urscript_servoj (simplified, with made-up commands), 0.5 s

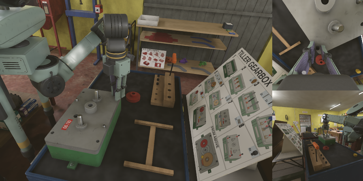R joints -45 119 58 114 50 103 -128, 541 -146 107, 1 -1 -100, -71 70 -1, 19. Torso joints 600. Base. Camera 558 -651 480, 9 81 -58, 100 -7 6
servoj([-0.7808, 2.0695, 1.0144, 1.9831, 0.8804, 1.7928, -2.2282])
rq_move(214)
set_torso([0.600])
set_base([0.000, 0.000, 0.0000])

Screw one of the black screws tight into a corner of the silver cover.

servoj([-0.7829, 2.0748, 1.0198, 1.9864, 0.8823, 1.7865, -2.5590])
rq_move(254)
set_torso([0.601])
set_base([0.000, 0.000, 0.0003])
